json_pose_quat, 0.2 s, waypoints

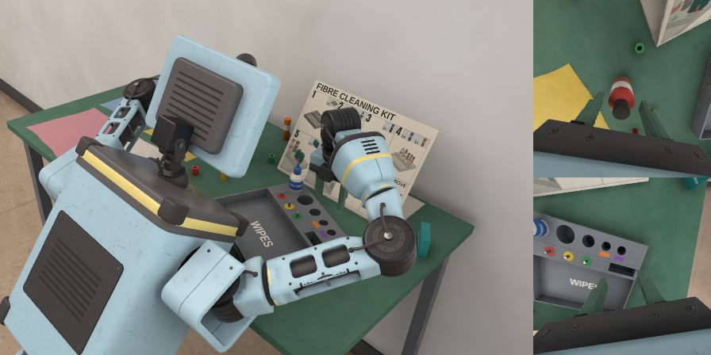R 468 -213 159, 1 0 -100, 12 -99 0, 52. L 604 234 107, 0 0 -100, -64 -77 0, 62. Base. Camera -420 -804 920, 61 56 -56, 70 -71 6
{"right": {"position": [0.468, -0.213, 0.159], "rotation": [0.002, 0.998, 0.062, 0.005], "gripper": 0.052}, "left": {"position": [0.604, 0.234, 0.107], "rotation": [0.000, -0.940, 0.341, -0.002], "gripper": 0.062}, "base": [0.000, 0.000, 0.000]}

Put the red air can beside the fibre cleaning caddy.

{"right": {"position": [0.446, -0.253, 0.156], "rotation": [0.000, 0.999, 0.053, 0.001]}, "left": {"position": [0.604, 0.234, 0.097], "rotation": [0.000, -0.940, 0.340, -0.002]}}
